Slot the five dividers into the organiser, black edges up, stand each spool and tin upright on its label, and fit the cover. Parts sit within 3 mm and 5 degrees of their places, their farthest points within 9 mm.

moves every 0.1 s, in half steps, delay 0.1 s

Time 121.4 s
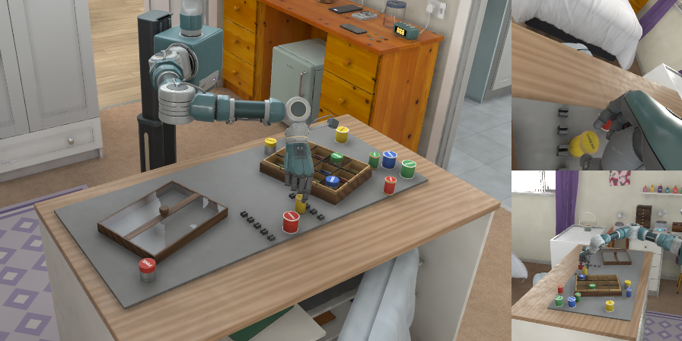C531 R537728591500600500510500401023t515520624i515573625m506543574r490540566l479539559e448678613

Ri500502500
hold
Rt500501500i500498500
Rt500504500i500496500
hold
Rt500503500i500496500
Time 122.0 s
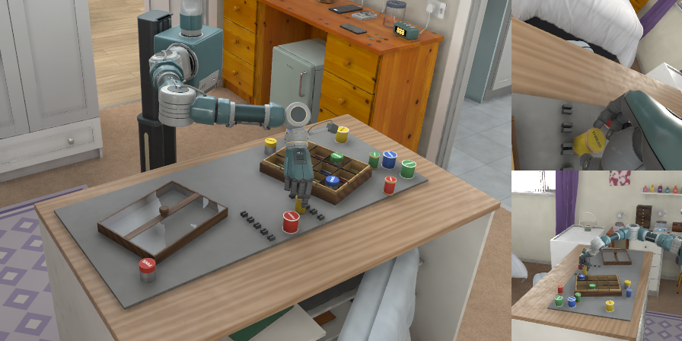C531 R537730591500600500510500401020t515523624i515571625m506543575r490540566l479539559e448679613

Rt500503500i500496500
hold
Rt500501500i500498500m500500499
Rt500507498i500492498m500500498r500500498l500500498
Rt501513497i502487497m500500497r500500497
Rt501514496i502486496m500500497r500500497l500500497
Rt501515497i502485496m500500497r500500497
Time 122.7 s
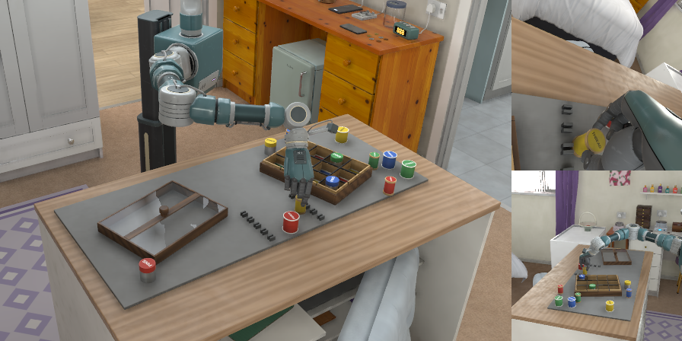C531 R537730591500600500510500401015t515525624i516568625m506543572r490540564l479539558e448679613

Rm500500497r500500497l501501498
Rm500500497r500500497l501501498
Rm500500497r500500497l500501498
hold
R496500498m500500497r500501497l500500498
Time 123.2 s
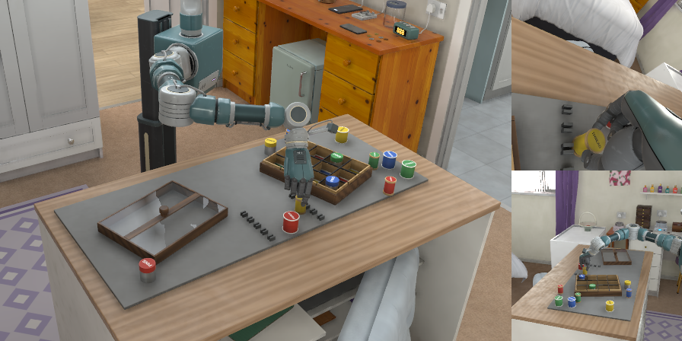C531 R537730591500600500510500401015t515526624i515568625m506543567r490540559l479540554e448679613

R496486498
R498468498m500500497l500501498
R498446498
R502436504m500501499r500501499
R523442526
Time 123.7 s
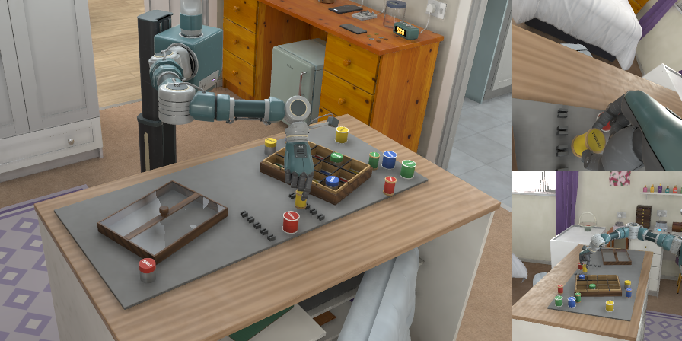C531 R537722591500600500510500401015t515526624i515568625m507543563r490541557l478541552e448675614

R547456551
R564476571m500501499r499502499
R570490576e595474540
R570500578
R570500578
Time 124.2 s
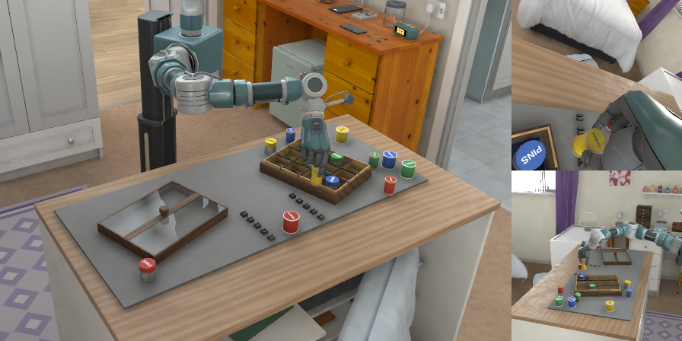C531 R552713607500600500510500401016t515526624i515568625m506545562r490543556l478542551e465670620

R568502579
R568502579500498500500
R568502577
R566500573
R555502565500500498500
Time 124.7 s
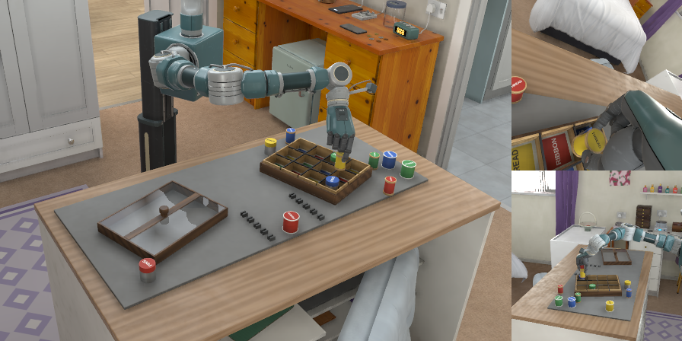C531 R571714628500600500511500401016t515526624i515568625m506545562r490543556l478542551e485669633

R545504553
R529510535
R516514520
R504510508
hold
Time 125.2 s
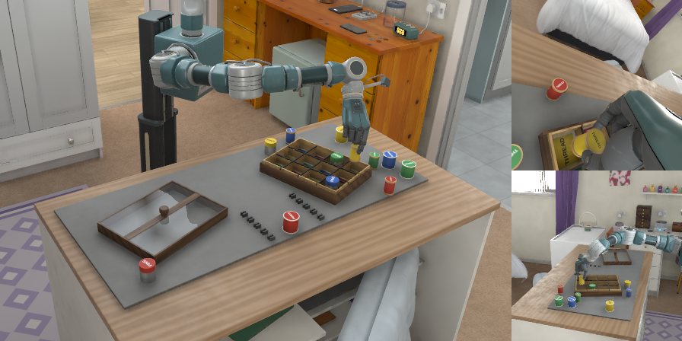C531 R581715638500600500511500401016t515526624i515568625m506545562r490543556l478542551e493670641

hold
hold
R498502498
hold
hold
